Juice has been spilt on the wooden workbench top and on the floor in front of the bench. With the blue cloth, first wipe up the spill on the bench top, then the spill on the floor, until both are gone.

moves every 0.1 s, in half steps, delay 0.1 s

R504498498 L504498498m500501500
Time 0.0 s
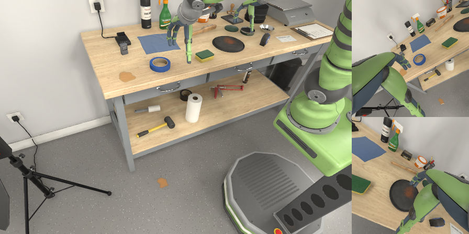C547 R604616537500600500456500590118t515472641i523610644m506610644e674515453 L514598428500600500544500410118t515527641i523390644m506390644e596500361

L501502515t500498501i500502500
L496508542500498500500t500493503i500505501m500503500
L491514578500496500500t500499500i500501500m500501500
L486522609500494500500t500488504i500509501m500506500
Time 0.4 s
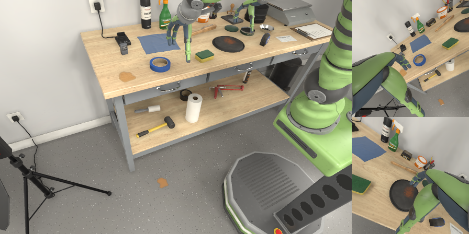C547 R604616536500600500456500590118t515472641i523610644m506610644e674515453 L513599432500600500545500410117t515524642i523393644m506392644e595501362

L483526630501492502500t500499500i500501499m500503500
L483530639501492502500t500495502i500502500
L482532642501492502500t500488503i499507501m500505500
L483532644501492502500t500499500i500501500m500501500
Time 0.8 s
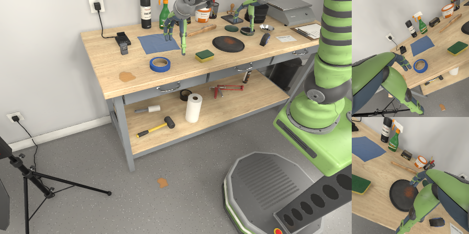C547 R604616537500600500456500590118t515472641i523610644m506610644e674515453 L510603451500600500548499412109t515519644i523396644m506395644e587502374

L481530645501492502500t500493501i500507500m500504500
L482530646501492502500t500508497i501499499m500503500
L481530645501492502500t500502498i500503499m500505500
R502498499 L481532645501492502500t500502498i500502500m500505500
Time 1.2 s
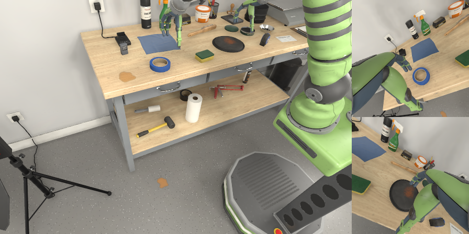C547 R604616536500600500456500590118t515472641i523610644m506610644e675515452 L507609474500600499552499415100t515515644i523401644m506400644e578507390

L481532645501492502500t500498501i500504500m500505500
L483532644503492501500t500498502i500504500m500505500
L483532644501492502500t500492500i500504500m500505500
L482534642501490502500t500493499i500505500m500505500
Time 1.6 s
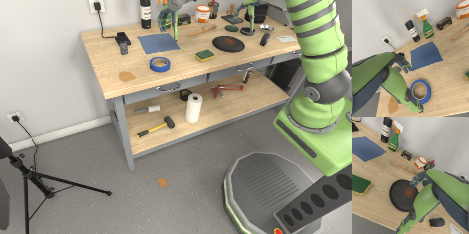C547 R604616537500600500456500590118t515472641i523610644m506610644e674515452 L503614497501600500556499417094t515515645i523406644m506406644e574514410

L483538644501490502500i500505500m500505500
L481544640501488502500t500496500i500505500m500505500
L484556637t500494499i500501500m500501500
L483566630t500491502i500507500m500504500
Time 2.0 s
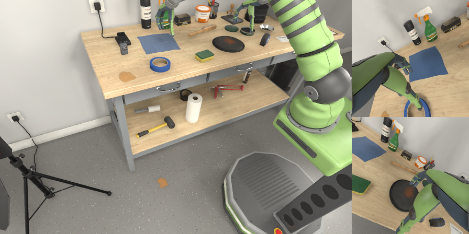C547 R604616537500600500456500590118t515472641i523610644m506610644e674515452 L499621520501600499560499420082t515509645i523412644m506412644e572526430

L486580622t500503498i500502500m500502500
L486592613t500503498
L488598599t500504497i500499500
L491600582t500498500
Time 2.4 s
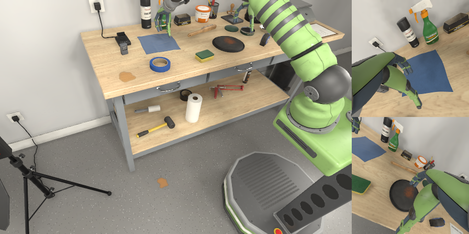C547 R604616537500600500456500590118t515472641i523610644m506610644e674515452 L496634539500600499561499421079t515508643i523414644m506414644e570546447

L495592563t500494502i500504500m500502500
L496580546t500483504i499512499m500506499
L499558530t500497501i500502500m500501500
L501534515t500503499i500495500m500497500
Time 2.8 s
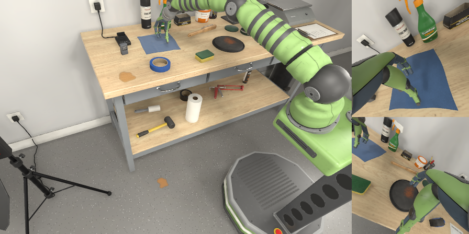C547 R604616537500600500456500590118t515472641i523610644m506610644e675515452 L494648549500600499561499421063t515498646i523422644m506418643e568566456

hold
hold
hold
hold
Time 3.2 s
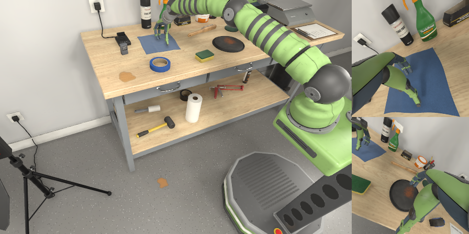C547 R604616536500600500456500590118t515472641i523610644m506610644e675515452 L494651551500600500561500421075t515504644i523414644m506414644e567572458

hold
hold
L504494498
hold
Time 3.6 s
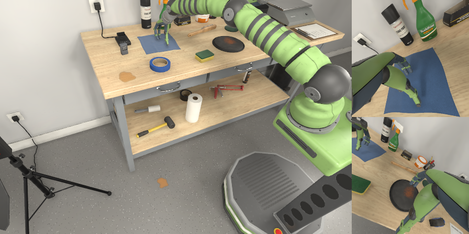C547 R604616537500600500456500590118t515472641i523610644m506610644e674515452 L494651551500600500561500421075t515504644i523414644m506414643e567572458

L505492497
hold
hold
hold
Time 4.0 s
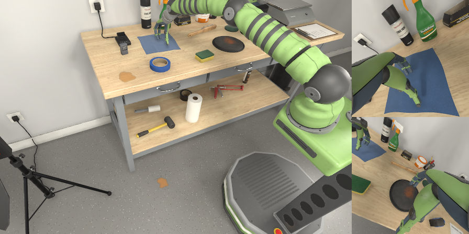C547 R604616537500600500456500590118t515472641i523610644m506610644e674515452 L495651551500600500561500421075t515504644i523414644m506414643e567571457

L502500499
L499512503
L495526507
L493534508
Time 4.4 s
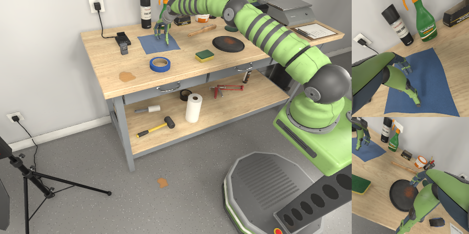C547 R604616536500600500456500590118t515472641i523610644m506610644e674515452 L494652551500600500561500421075t515504644i523414644m506414644e567572458

L495534507
L498524505
L501516502
L502512499
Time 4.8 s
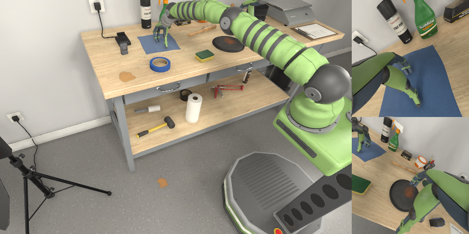C547 R604616536500600500456500590118t515472641i523610644m506610644e674515452 L493657553500600500561500421076t515505644i523414644m506414643e566580458

hold
L503510496
L503508496i501499500
Lt500498500
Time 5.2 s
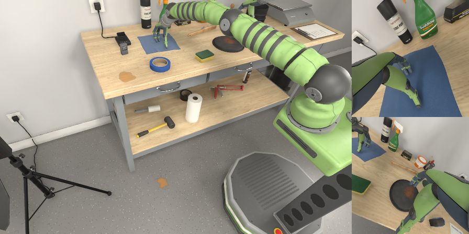C547 R604616536500600500456500590118t515472641i523610644m506610644e674515452 L493657553500600500561500421077t515506644i523415644m506414643e566582458

Lt500497500i500502500m500503500
Lt500495501i500505500m500505500
Lt500495501
L505506496t500495501i500505500m500505500
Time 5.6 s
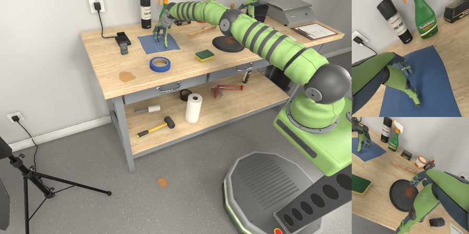C547 R604616536500600500456500590118t515472641i523610644m506610644e674515452 L493657553500600500561500421073t515505644i523416643m506416643e566582458

Lt500495501i500505500m500505500
Lt500495501i500505500m500505500
L504506498t500495501i500505500m500505500
Li500504500m500505500
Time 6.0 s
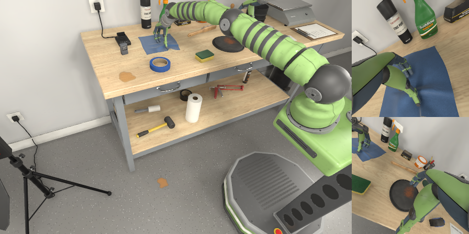C547 R604616536500600500456500590118t515472641i523610644m506610644e674515452 L493657553500600500561500421064t515502644i523423643m506423643e566582458

Lt500495501i500504500m500505500
Li500504500m500504500
Lt501495501i500504500m500504500
Li500504500m500504500
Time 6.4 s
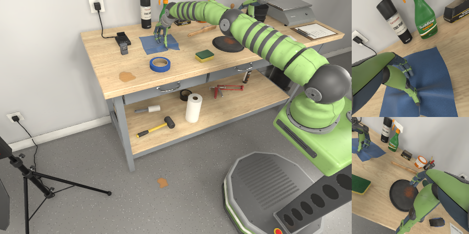C547 R604616536500600500456500590118t515472641i523610644m506610644e674515452 L493657553500600499561499421058t514501645i523428643m506429643e566582459

Lt501495501i500504500m500504500
Li500504501m500504501
Lt501500500i500504500m500504500
Li500505500m500505500
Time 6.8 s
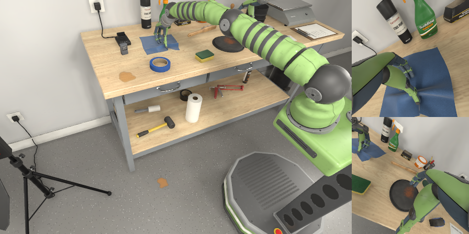C547 R604616536500600500456500590118t515472641i523610644m506610644e674515452 L493657552500600499561499421051t515500645i523433644m506434644e566582459

Li500505500m500505500
Li500505500m500505500
Li500505500m500505500
Li500505500m500505500
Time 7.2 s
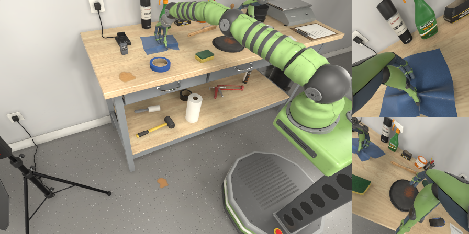C547 R604616536500600500456500590118t515472641i523610644m506610644e674515452 L493657553500600499561499421046t515500645i523439644m506440644e566582459

Li500505500m500505500
Li500505500m500505500
Li500505500m500505500
Li500505500m500505500
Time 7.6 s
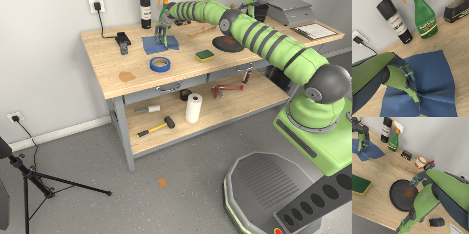C547 R604616536500600500456500590118t515472641i523610644m506610644e674515452 L493657553500600499561499421040t515500645i523445644m506446644e566582459

Li500505500m500505500
Li500505500m500505500
Li500505500m500505500
Li500506500m500505500
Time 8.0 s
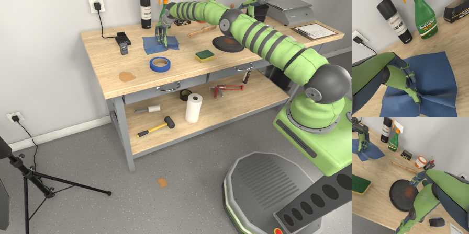C547 R604616536500600500456500590118t515472641i523610644m506610644e674515452 L493657553500600499561499421034t515500645i523451644m506453644e566582459

Li500506500m500505500
Li500506500m500505500
Lt500492502i499504498m500502499
Lt501476504i496511494m500506496
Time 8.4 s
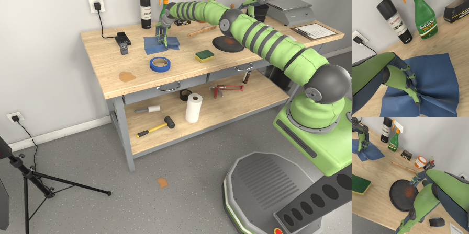C547 R604616536500600500456500590118t515472641i523610644m506610644e674515452 L493657553500600499561500421028t515500645i523457644m506458644e566582459

Lt501461503i494517489m500509493
L502506499t502458501i494517489m499510493
L502498499500500500500t501507498i503490505m500496503
Lt502490500i500500501m500498503
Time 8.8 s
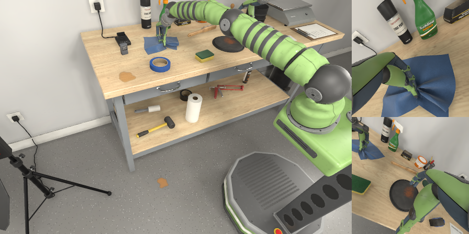C547 R604616536500600500456500590118t515472641i523610644m506610644e674515452 L493656553500600499561499421002t513483647i521466639m505466638e566582459

Lt503474500i497509496m501502500
Lt503461498i494518490m500509495
Lt503462497i494517489
Lt503463496
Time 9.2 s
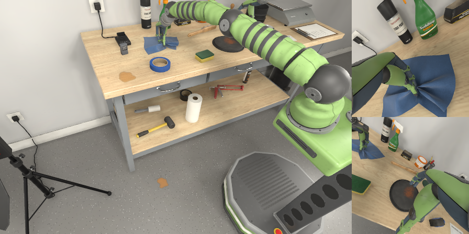C547 R604616537500600500456500590118t515472641i523610644m506610644e674515452 L493656553500600499561499421001t514479648i521463642m505464641e566582459

hold
L505494497
L506470495501498502500t503463496
L509438491504498503500
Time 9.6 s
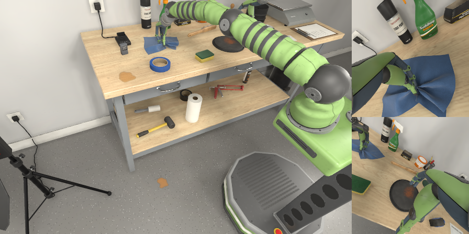C547 R604616537500600500456500590118t515472641i523610644m506610644e674515452 L493656553501600499561499421000t514479647i522463642m504464641e566582458

L512400488504496505500
L515374484504496505500
L515358481504496505500
L516352479504496505500
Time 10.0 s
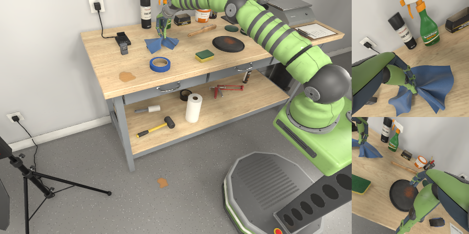C547 R604616536500600500456500590118t515472641i523610644m506610644e675515452 L494641551498600501563502422000t514479647i522463642m504464641e568568457

L512354470506496504500
L504360458506494504500
L489382432504492503500
L473408407501488502500
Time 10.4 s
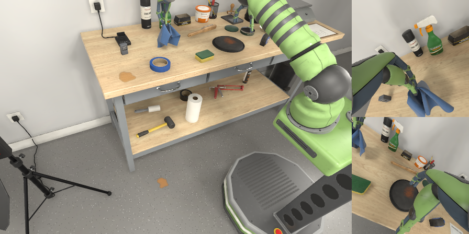C547 R604616536500600500456500590118t515472641i523610644m506610644e674515452 L495619547496600505565506424000t514479647i522463642m504464641e572550452

L459448387500482500500
L446480375499480498500
L442506370498480496500
L439516369496480497500
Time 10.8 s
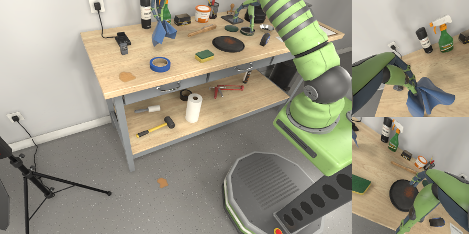C547 R604616536500600500456500590118t515472641i523610644m506610644e674515452 L488611530496600504571506430000t514479647i522463642m504464641e573536442

L438522368496482497500
L439522369496482497500
L438524368496482497500
L439526369496482497500
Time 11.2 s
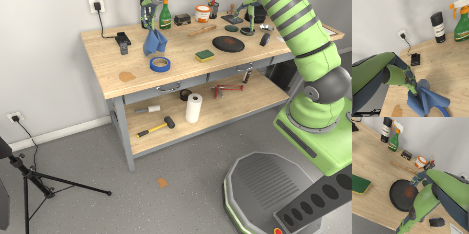C547 R604616536500600500456500590118t515472641i523610644m506610644e674515452 L478615509497600503578504438000t514479647i522463642m504464641e569531433

L439528369496480497500
L438532372498478496500
L439544378498482496500
L440558389499486498500
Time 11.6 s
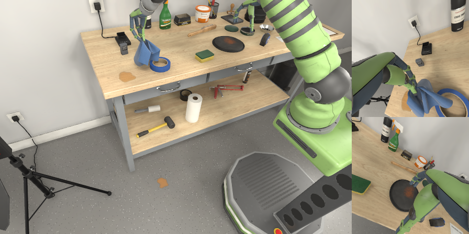C547 R604616536500600500456500590118t515472641i523610644m506610644e675515452 L468620489499600501584501446000t514479647i522463642m504464641e565529425

L445576404
L448588421
L453598436
L457602448
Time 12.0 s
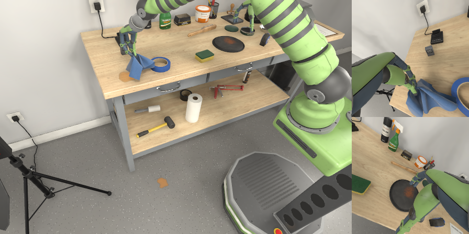C547 R604616536500600500456500590118t515472641i523610644m506610644e675515452 L459632474500600500587501450000t514478647i522463642m504464641e557533419

L458596454
L457588456
L452572452
L448556447
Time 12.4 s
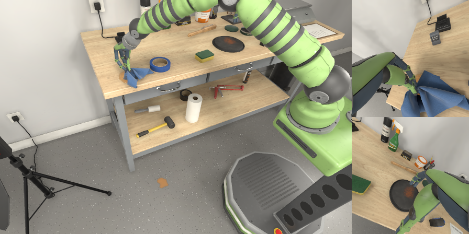C547 R604616537500600500456500590118t515472641i523610644m506610644e675515452 L452648467500600500587500450000t514478647i522463642m504464641e549543416

L447536446
L451522450
L460512459500500500500
L471508467
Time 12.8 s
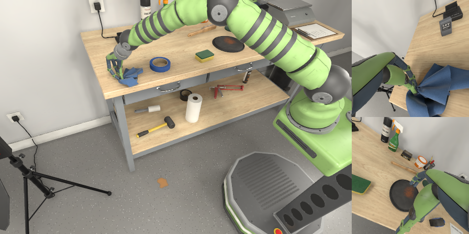C547 R604616536500600500456500590118t515472641i523610644m506610644e675515452 L443654459500600500587500450000t514478647i522463642m504464641e542551411

L482502477
L492500488
hold
hold
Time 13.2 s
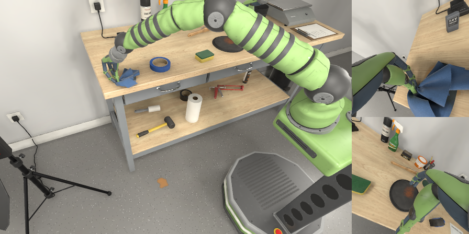C547 R604616536500600500456500590118t515472641i523610644m506610644e675515452 L440655455500600500587500450000t514478647i522463642m504464641e540555408

hold
L506498499
L516500501
L531502505
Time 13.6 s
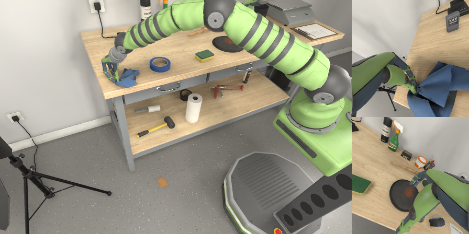C547 R604616536500600500456500590118t515472641i523610644m506610644e675515452 L440655455500600500587500450000t514478647i522463642m504464641e539555408

L549502519
L565502533
L578502551
L586504567
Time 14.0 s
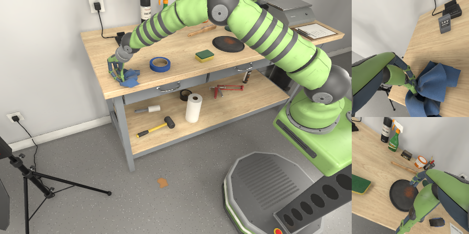C547 R604616536500600500456500590118t515472641i523610644m506610644e675515452 L447656459500600500587501450000t514478647i522463642m504464641e542551410

L587502580
L584502586
L574502589t503463496
L559502585
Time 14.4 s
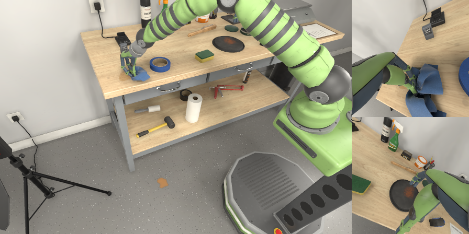C547 R604616536500600500456500590118t515472641i523610644m506610644e674515452 L460656471500600500587501450000t514478647i522463642m504464641e548545418

L538502575
L517502563
L493502541
L475502521
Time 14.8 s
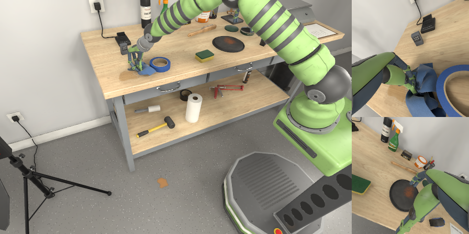C547 R604616536500600500456500590118t515472641i523610644m506610644e674515452 L465656482500600500587500450000t514478647i522463642m504464641e554545428

L453502494
L436502473
L418502451
L412502434
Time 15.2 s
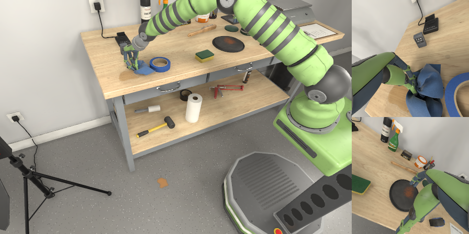C547 R604616537500600500456500590118t515472641i523610644m506610644e674515452 L458656482500600500587500450000t514478647i522463642m504464641e551550428

L410502419
L414502410
L425502410
L440502413
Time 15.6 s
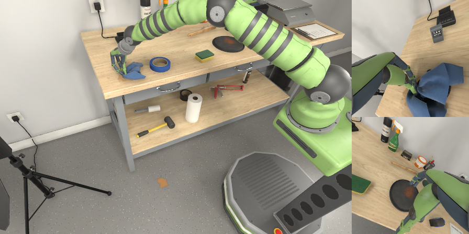C547 R604616536500600500456500590118t515472641i523610644m506610644e674515452 L444656471500600500587500450000t514478647i522463642m504464641e543557421

L461502423
L480502436
L506502457
L528502475
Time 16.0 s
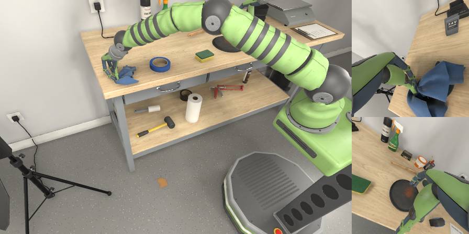C547 R604616536500600500456500590118t515472641i523610644m506610644e674515452 L438656460500600500587500450000t514478647i522463642m504464641e539559413

L552502502
L569504522
L584504546
L591504560
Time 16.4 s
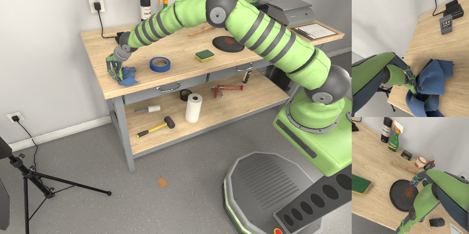C547 R604616536500600500456500590118t515472641i523610644m506610644e675515452 L445656460499600500587501450000t514478647i522463642m504464641e541553411

L594504575
L590502581
L580504583
L565504580
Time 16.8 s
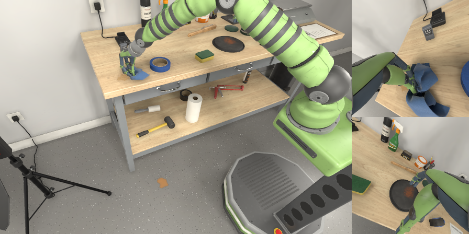C547 R604616537500600500456500590118t515472641i523610644m506610644e674515452 L458656472500600500587501450000t514478647i522463642m504463642e548546419

L545504569
L525504557
L500504538
L476502518
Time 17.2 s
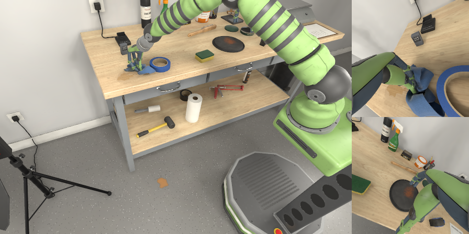C547 R604616536500600500456500590118t515472641i523610644m506610644e674515452 L465656482500600500587500450000t514478647i522463642m504463642e554545428

L453502494
L433502472
L420502450
L412502434
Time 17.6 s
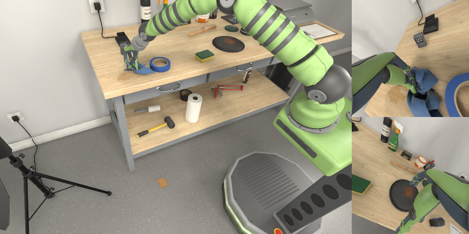C547 R604616537500600500456500590118t515472641i523610644m506610644e674515452 L458656482500600500587500450000t514478647i522463642m504464642e551550428

L410502419
L415502412
L425502410
L440502413
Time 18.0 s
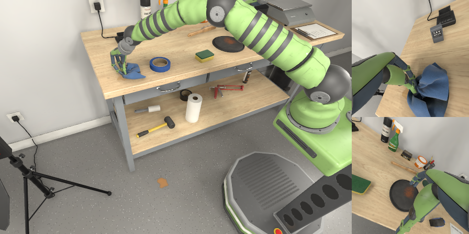C547 R604616536500600500456500590118t515472641i523610644m506610644e674515452 L444656471500600500587500450000t514478647i522463642m504464642e543557421

L460502422
L478502437
L491502458
L497502475
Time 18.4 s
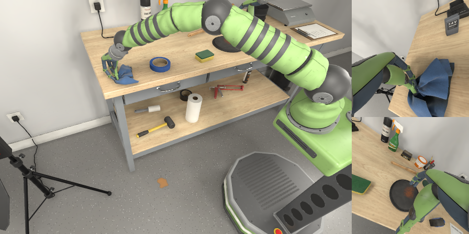C547 R604616536500600500456500590118t515472641i523610644m506610644e675515452 L438656460500600500587500450000t514478647i522463642m504463642e539560413

L500502487
hold
hold
hold
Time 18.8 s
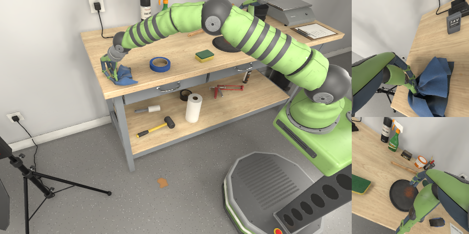C547 R604616537500600500456500590118t515472641i523610644m506610644e675515452 L438656459500600500587500450000t514478647i522463642m504463642e539559411

hold
L517502489
L536502487
L559502498
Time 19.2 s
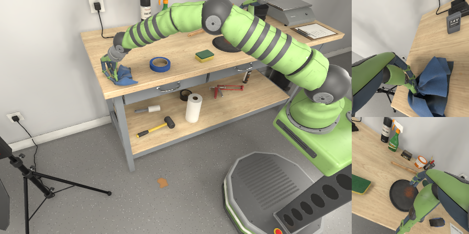C547 R604616536500600500456500590118t515472641i523610644m506610644e675515452 L438656458500600500587500450000t514478647i522463642m504463642e539559411

L578502514
L591500536
L597500553
L595500567
